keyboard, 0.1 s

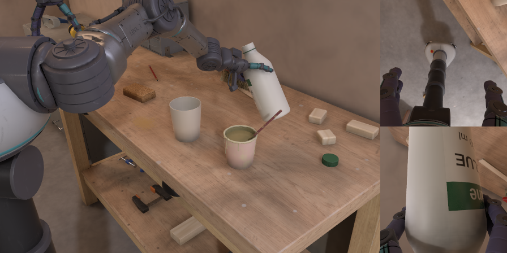R 160 404 941, 77 50 40, -63 51 58, 69, tips 0 -39 97, 8 42 97, -8 41 97. L -289 223 788, 0 100 0, 99 0 -15, 83, tips 0 50 96, 8 -49 97, -8 -49 97. Camera 600, -3 51 86, 100 5 0

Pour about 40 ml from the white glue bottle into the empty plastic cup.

R> a6 r4 w5 k2 q3 l2 x15
